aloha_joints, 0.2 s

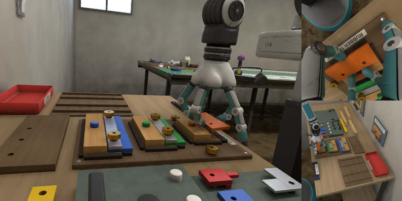R joints -12 30 135 0 15 11, 405 76 31, 0 0 -100, 100 2 0, 46, tips 0 -32 133, 95 -31 142, 18 25 133, -18 25 134, -97 -31 142. Torso joints 782. Base. Camera 672 543 195, -24 -94 -23, -97 23 8
[-0.214, 0.531, 2.355, 0.002, 0.257, 0.193, 0.29, 0.000, -0.032, 0.133, 0.095, -0.031, 0.142, 0.018, 0.025, 0.133, -0.018, 0.025, 0.134, -0.097, -0.031, 0.142, 0.782, 0.000, 0.000, 0.000]

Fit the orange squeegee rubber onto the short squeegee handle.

[-0.217, 0.544, 2.352, 0.002, 0.246, 0.196, 0.20, 0.000, -0.028, 0.132, 0.094, -0.031, 0.143, 0.018, 0.021, 0.132, -0.017, 0.021, 0.132, -0.097, -0.031, 0.142, 0.782, 0.000, 0.000, 0.000]
